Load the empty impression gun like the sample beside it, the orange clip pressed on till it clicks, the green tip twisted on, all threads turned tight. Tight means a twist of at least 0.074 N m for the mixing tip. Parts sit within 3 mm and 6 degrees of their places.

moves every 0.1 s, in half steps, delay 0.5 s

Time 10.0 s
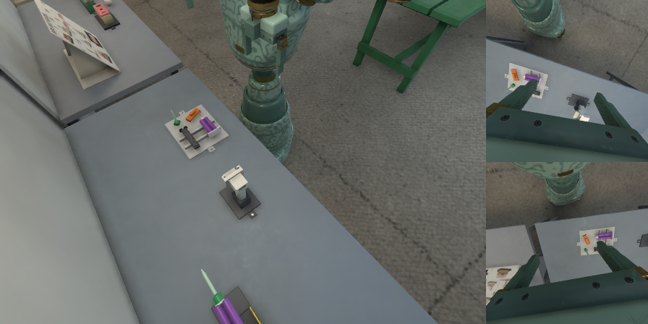C559 R442591458500600499568500426110e398548515 L506603390501600500567500426110e578557389

hold
B500502501
B501507502
L502500499 B502515504
B503523506
B504530509
R504498498 B505537511
B505542512
B505547513
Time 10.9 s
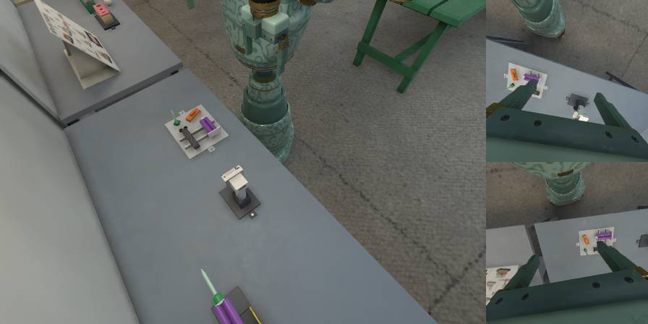C559 R443591456500600499568499427110e400548512 L508603388501600500567499426110e580557387

B506552515
B507555516
L502500499 B507557517
B507559517
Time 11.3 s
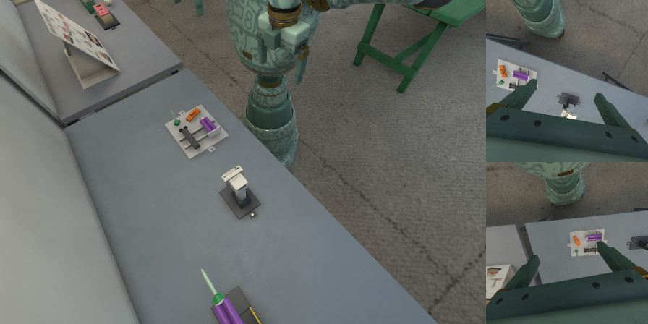C559 R454591441500600499570499429110e408548497 L520603376501600500570499428110e592558378

B507559517
B507558516
B506555516
B506553515
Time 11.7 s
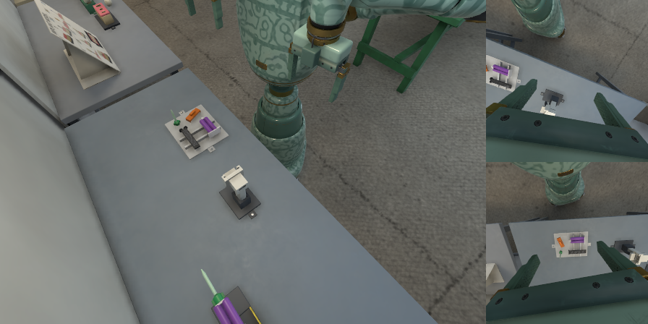C559 R470591420500600499573500432110e422548474 L539604357501600500573500431110e611558363

B506549514
B505544513
B504537511
B504531509
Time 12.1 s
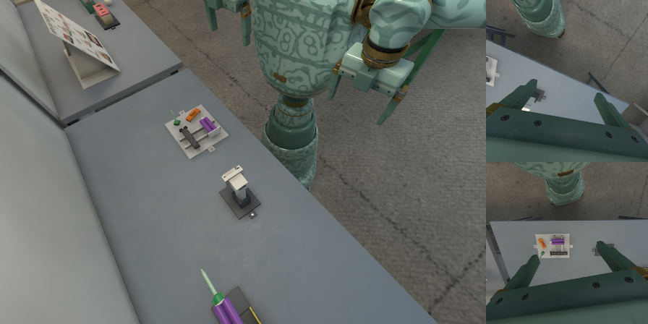C559 R489591399500600499576500435110e438548450 L561604339501600500576500435110e632557348

B504525507
B502517505
B501509503
hold
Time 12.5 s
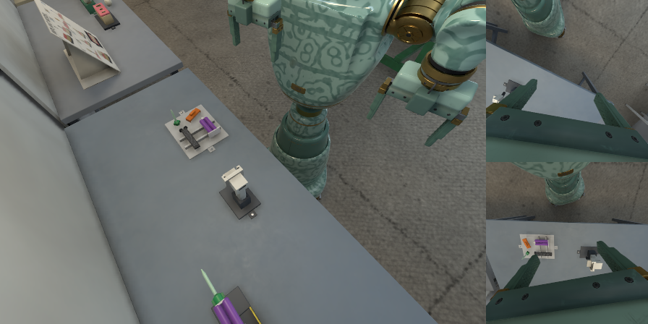C559 R504591382500600499579500438110e452548432 L579604326500600500578500438110e649558338

hold
hold
hold
hold
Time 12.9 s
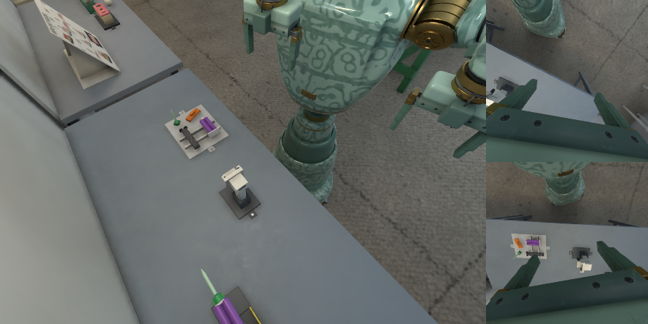C559 R511591376500600499580500440110e457548425 L586604321500600500579500439110e656558334

hold
hold
E498500
E482498
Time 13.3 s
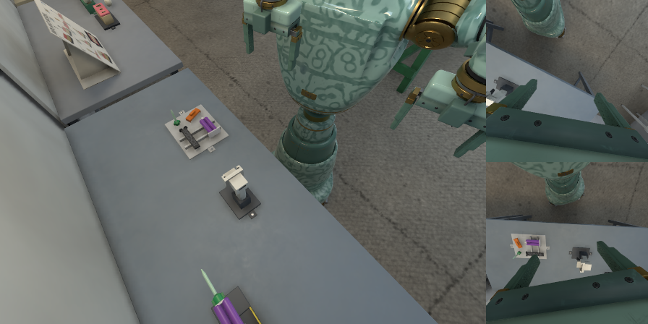C559 R510591376500600499580500440110e457548425 L585603321501600500579500439110e656557334

E453495
E418492
E390489
E376488
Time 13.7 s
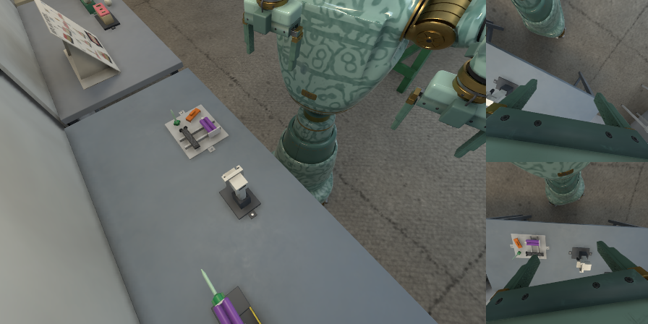C559 R510591376500600499580500440110e457548425 L585603321501600500579500439110e656557334

E381488
E404490
E439493
hold
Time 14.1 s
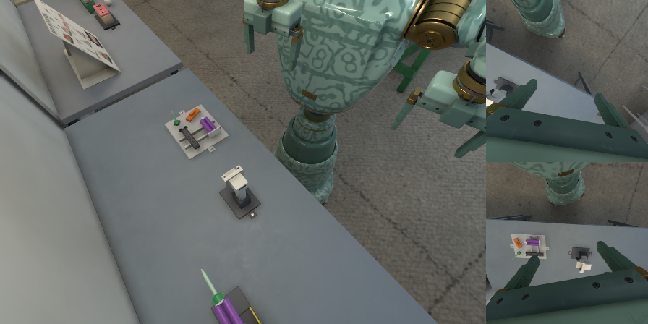C559 R510591376500600499580500440110e457548425 L585603321501600500579500439110e656557334

hold
hold
hold
hold
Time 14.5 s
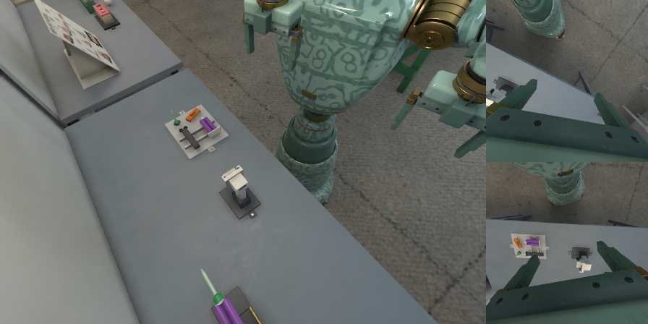C559 R510591376500600499580500440110e457548425 L585603321501600500579500439110e656557334

hold
R491506503499516502460
R478512507499536504460
R463522509500560507460
R454530513501578510500
R444534516500590512500
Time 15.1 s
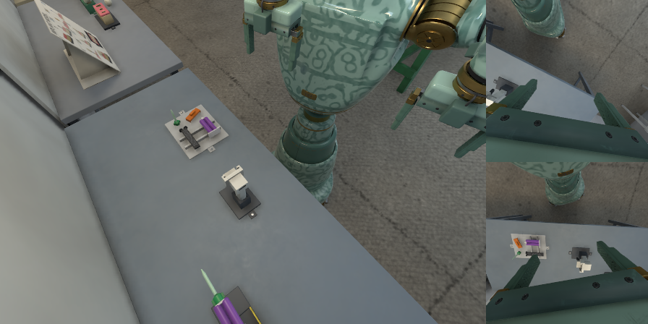C559 R510591376500600499580500440110e457548425 L585603321501600500579500439110e656557334

R443534518500596512500
R440536518498598513460
R440536518500598514476e479526517
R442536520501600513500e476534518
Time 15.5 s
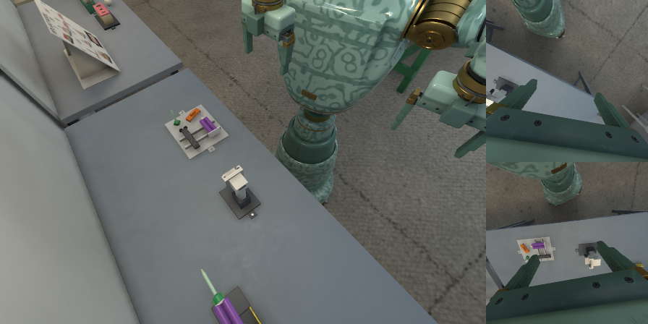C559 R505594377496600499557502418110e454550428 L585603321501600500579500439110e656558334

R443536518500600512500
R445536519502600511500
R445536522506598509500
R446536520511598505500
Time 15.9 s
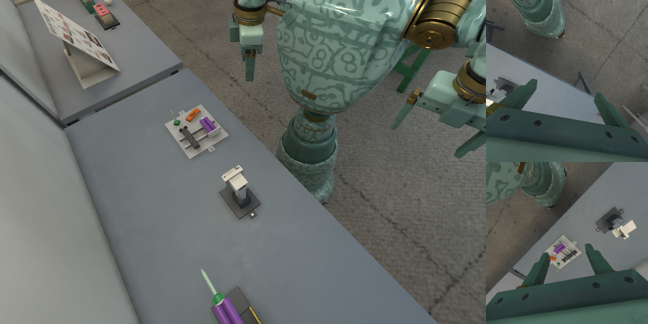C559 R493602381489599504492503400046e449555432 L585603321501600500579500439110e656558334

R449536519512600503500
R449536519512600500500
R450536518511598502500
R450536518512598503500
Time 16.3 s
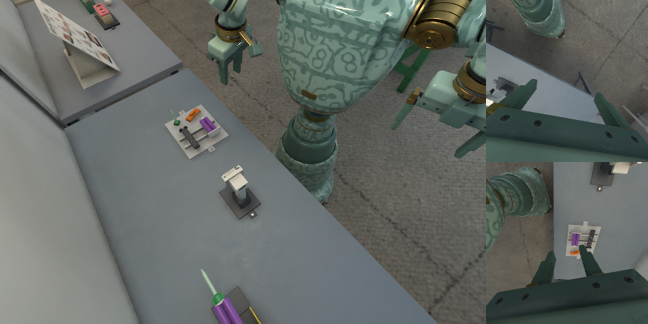C559 R481609384489598514428501431046e445562436 L585603321501600500579500439110e656557334

R451536516513598502500
R451536513512598500500e484558542
R451536513510598499500
R452536512507598497500
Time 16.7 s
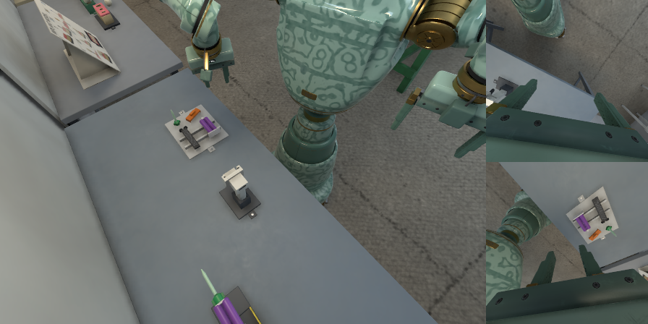C559 R470617388503597526400504495046e441571442 L585604321501600500579500439110e656558334

R451534509503598492500
R451536506501598491500
R446536506499600490500
R446536506499600490500
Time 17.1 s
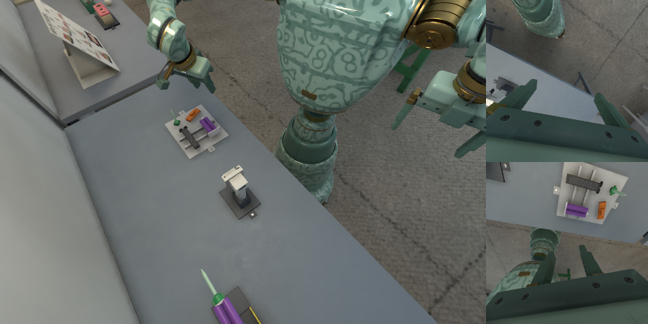C559 R459624391522594525422502562046e438582450 L585604321501600500579500439110e656558334

R445536505499598490500
R445536505499598490500
R445540505498594492500
R452552504500580493500
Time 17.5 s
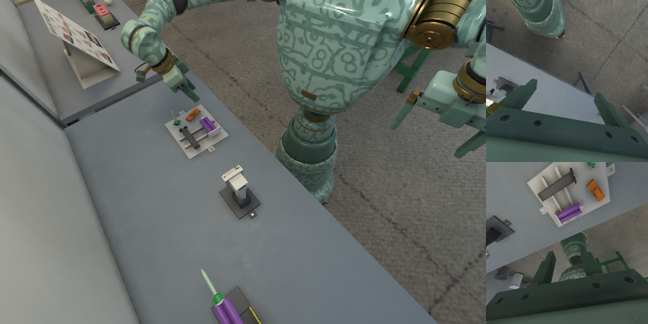C559 R449632392540592504481503598046e437593463 L585603321501600500579500439110e656558334

R462568504500562493500
R477586502499540497500
R489594502500520500500
R498582503500508500500
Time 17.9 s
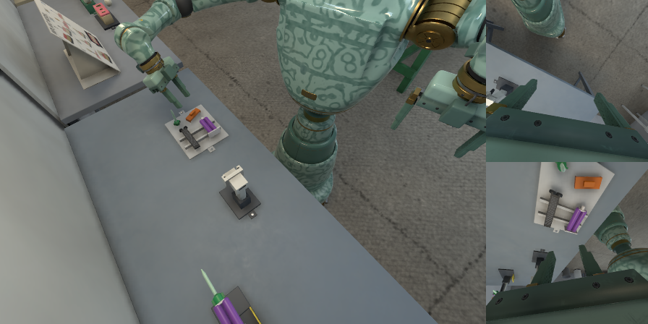C559 R437639393540588474550503587046e439600477 L585603321501600500579500439110e656558334

R499560502
R502538501
R502524501
R502512501
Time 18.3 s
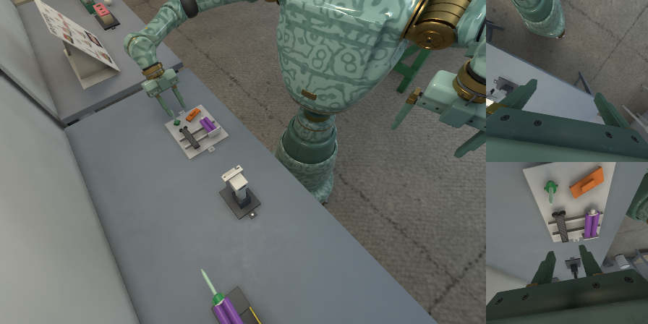C559 R430657394530587460580500560046e442606482 L585603321501600500579500439110e656558334

R500506500
hold
hold
hold
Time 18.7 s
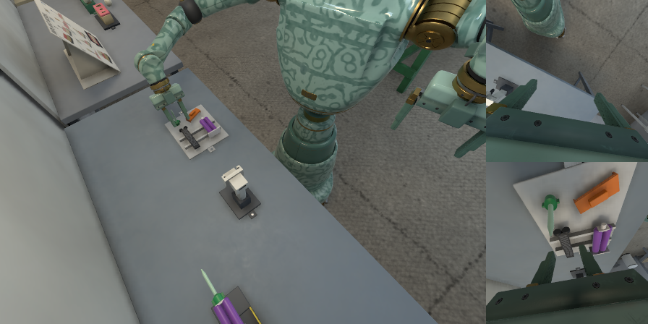C559 R429666394530586459581500559046e443610482 L585603321501600500579500439110e656558334

hold
hold
R502498501
hold
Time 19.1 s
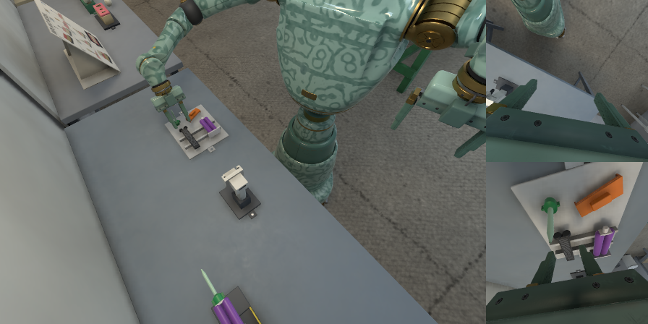C559 R429668394530587460581500559046e443611482 L585603321501600500579500439110e656558334

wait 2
R503510495
R505522489
R505536484
R504540486499500502500
R504536491
R502526497
R502514501
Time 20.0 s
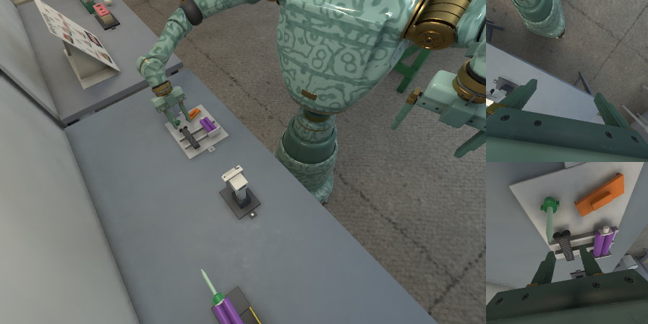C559 R430670393530586460581500559046e443612480 L585603321501600500579500439110e656558334

hold
hold
R500498500500500500460
R500498500500500500460
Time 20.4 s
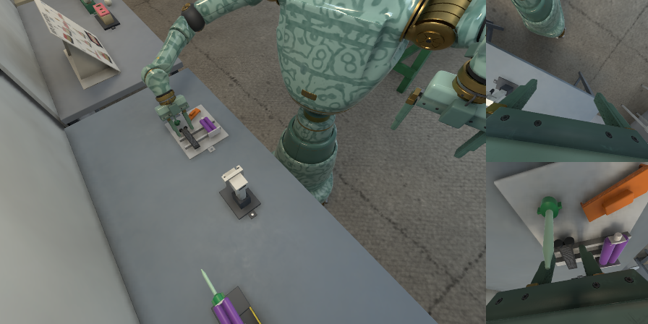C559 R431677390529586459581501559046e444615478 L585603321501600500579500439110e656558334

R500500500500500500460
R500500500500500500477
hold
hold
hold
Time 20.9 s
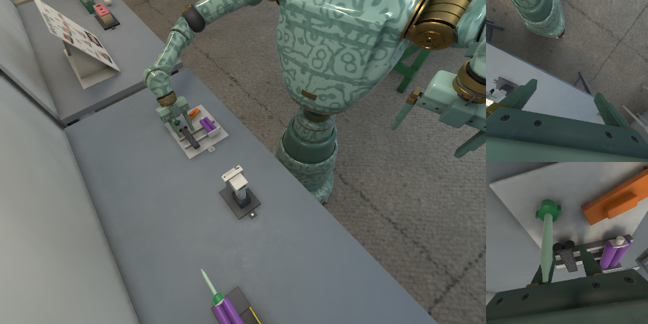C559 R431678390529586459581501559031e444616478 L585603321501600500579500439110e656558334

hold
R500482500
R500460500
R502434497
R509420489
R522418474
R538428456
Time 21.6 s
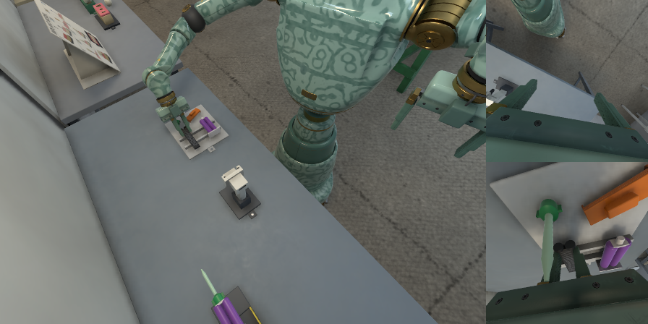C559 R431677390529586459581500559023e444615478 L585603321501600500579500439110e656558334

R558444433
R572456418
R581464409
R582466408500502500500
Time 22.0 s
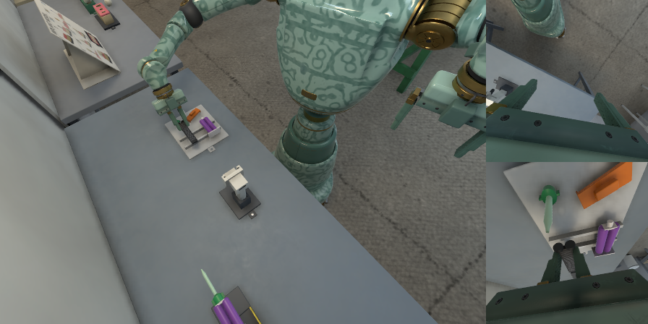C559 R432664389529587459581501559023e442610478 L585603321501600500579500439110e656558334

R579472408
R572478411
R558488426
R544494443
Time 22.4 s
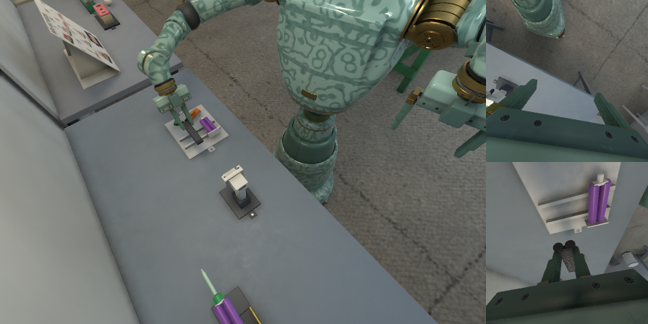C559 R444653375529587460581500559023e441611466 L585603321501600500579500439110e656558334

R530498462
R517498478
R510500488
R504500493
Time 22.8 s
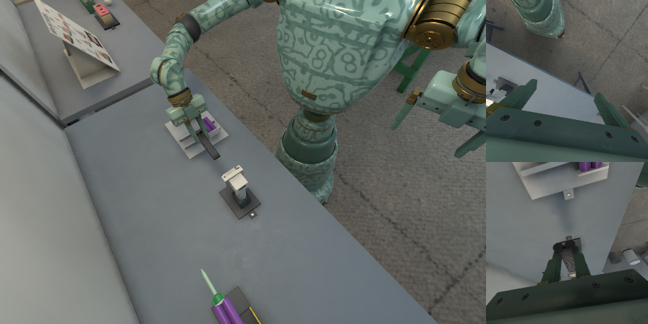C559 R460647356529587460581500559023e444612448 L585603321501600500579499439110e656558334

R502500497
hold
R503500499
hold
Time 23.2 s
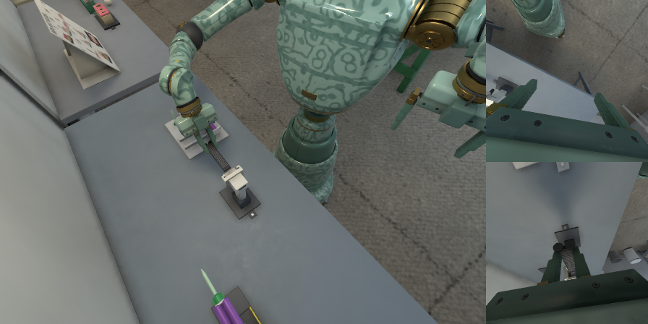C559 R466647349529587460581500559023e446613442 L585603321501600500579500439110e656558334

hold
hold
R507498493500498500500
R513498484499498502500
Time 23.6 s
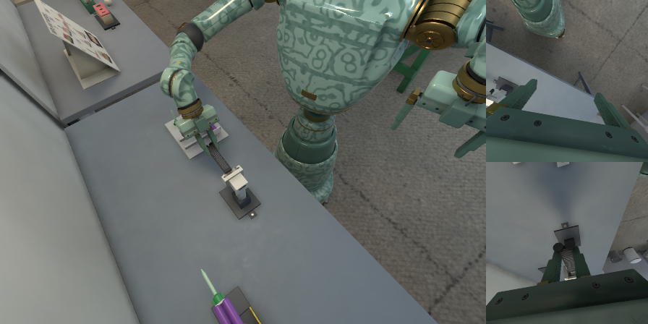C559 R466647348529587460581500559023e446613442 L585603321501600500579500439110e656558334

R516498479499498502500
R515500481
R511500486
R509500489
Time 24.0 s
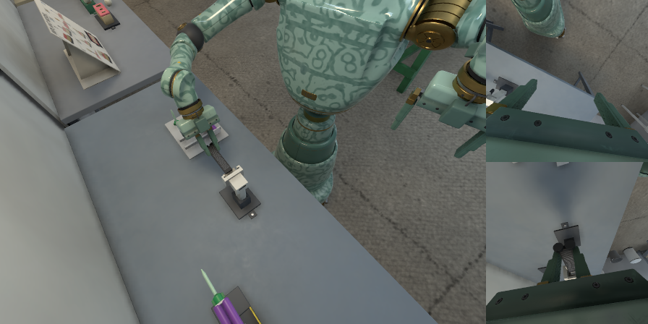C559 R467647347530587460581500559023e446613441 L585603321501600500579500439110e656558334

R508498491
R507498493
R506498494
R503500495
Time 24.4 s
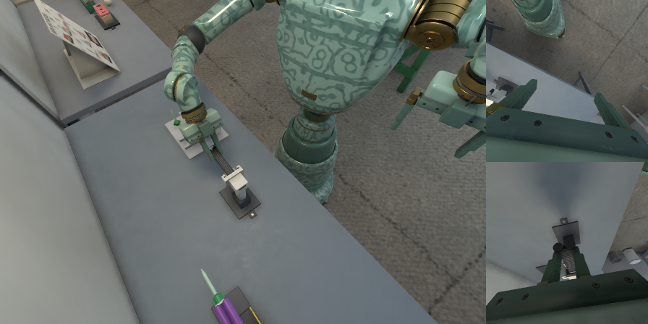C559 R470647343529587460580501560023e448613437 L585604321501600500579500439110e656558334

hold
hold
hold
R509498489
